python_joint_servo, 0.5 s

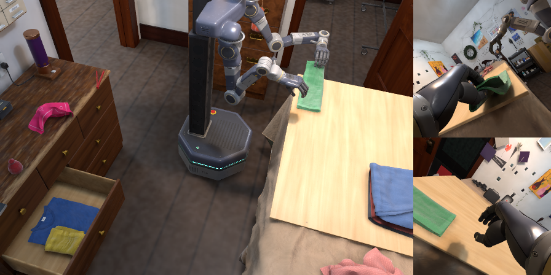R joints -2 13 20 135 17 -89 -15, 452 -230 633, 42 4 -91, 90 8 42, 29, tips 15 25 124, 21 69 125, 4 69 125, -13 69 122, -28 71 110. L joints 20 43 5 48 83 -111 -91, 528 166 543, 3 -76 -65, -3 65 -76, 3, tips 16 -40 123, 21 -57 125, 4 -58 125, -12 -52 122, -28 -54 109. Torso joints 484. Base. Camera 364 -1612 1749, -17 64 -75, 95 30 4
right.servo_j([-0.039, 0.235, 0.344, 2.361, 0.301, -1.552, -0.267])
right.gripper.move(0.029)
right.move_thumb(0.015, 0.025, 0.124)
right.move_index(0.021, 0.069, 0.125)
right.move_middle(0.004, 0.069, 0.125)
right.move_ring(-0.013, 0.069, 0.122)
right.move_little(-0.028, 0.071, 0.110)
left.servo_j([0.357, 0.746, 0.080, 0.833, 1.452, -1.945, -1.591])
left.gripper.move(0.003)
left.move_thumb(0.016, -0.040, 0.123)
left.move_index(0.021, -0.057, 0.125)
left.move_middle(0.004, -0.058, 0.125)
left.move_ring(-0.012, -0.052, 0.122)
left.move_little(-0.028, -0.054, 0.109)
torso.move(0.484)
base.move(0.000, 0.000, 0.000)

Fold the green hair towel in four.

right.servo_j([-0.039, 0.236, 0.344, 2.361, 0.300, -1.553, -0.267])
right.move_index(0.021, 0.068, 0.125)
left.servo_j([0.482, 0.842, -0.142, 1.003, 1.500, -1.939, -1.384])
left.gripper.move(0.000)
left.move_thumb(0.016, -0.054, 0.118)
left.move_index(0.021, -0.048, 0.122)
left.move_middle(0.004, -0.054, 0.123)
